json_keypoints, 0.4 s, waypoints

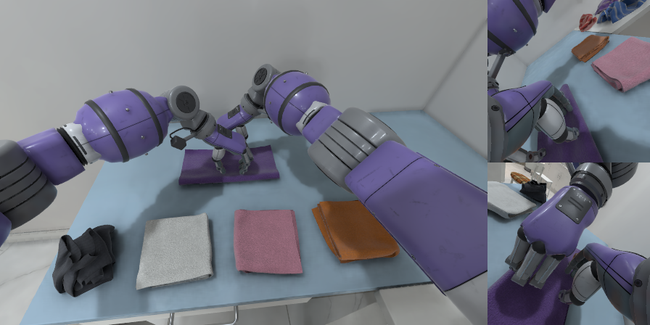R 644 -16 857, 0 0 -100, 1 100 0, 36, tips 15 22 124, 21 72 126, 4 72 125, -12 73 122. L 559 -14 858, 0 0 -100, 1 100 0, 36, tips 15 -22 124, 21 -72 126, 4 -73 125, -13 -73 122. Base. Head -6 46. Camera 178 -8 1277, 69 -7 -72, -10 -100 0
{"right": {"points": [643.6, -16.0, 976.6, 643.8, -43.6, 856.6, 644.4, 12.0, 856.7], "thumb": [15.1, 21.5, 124.2], "index": [21.3, 72.3, 125.7], "middle": [4.3, 72.1, 125.3], "ring": [-12.5, 72.7, 121.8]}, "left": {"points": [559.2, -14.3, 977.6, 559.8, 13.6, 857.6, 559.1, -42.4, 857.7], "thumb": [14.9, -21.5, 124.2], "index": [20.8, -72.4, 125.5], "middle": [3.9, -72.5, 125.4], "ring": [-12.5, -72.7, 121.7]}, "base": [0.0, 0.0, 0.000], "head": [-0.098, 0.801]}

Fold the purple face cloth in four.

{"right": {"points": [643.8, -15.0, 962.6, 644.1, -42.7, 842.6, 644.7, 13.1, 842.7], "thumb": [15.2, 21.3, 124.3], "index": [21.3, 72.4, 125.6], "middle": [4.4, 72.1, 125.3], "ring": [-12.4, 72.8, 121.7]}, "left": {"points": [559.2, -15.1, 963.5, 559.8, 12.8, 843.5, 559.1, -43.3, 843.5], "thumb": [15.0, -21.3, 124.2], "middle": [3.9, -72.6, 125.4]}, "base": [0.2, -0.1, 0.000], "head": [-0.100, 0.801]}
